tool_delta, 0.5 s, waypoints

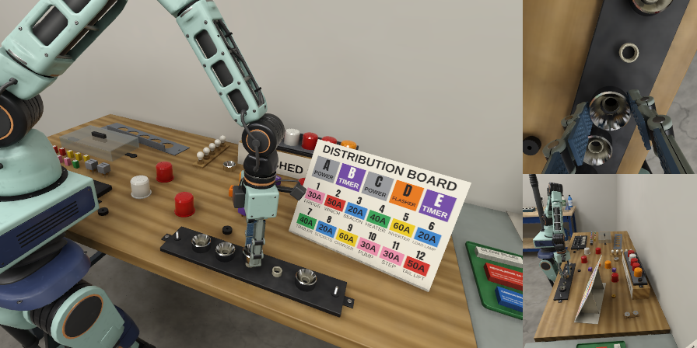R 19 500 532, -1 100 0, 21 0 -98, 45. Base. Camera 558, 4 49 87, 100 -8 0

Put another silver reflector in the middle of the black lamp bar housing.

R497501522500500500495 B500500500
